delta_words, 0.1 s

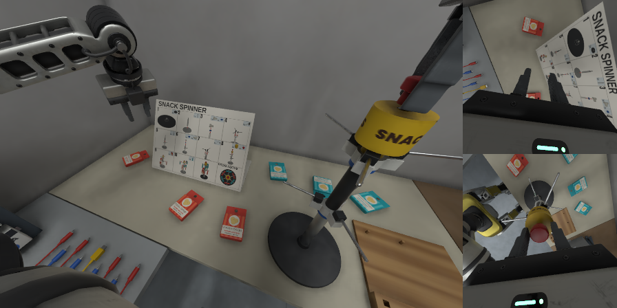R 211 59 178, 1 100 1, 62 -1 78, 43. L -271 201 421, -27 91 32, 77 0 64, 36. Base. Head 20 40. Camera 504, 0 64 77, 100 0 0

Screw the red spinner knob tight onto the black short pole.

R right 0 ccw 28 L right 0 B500500500
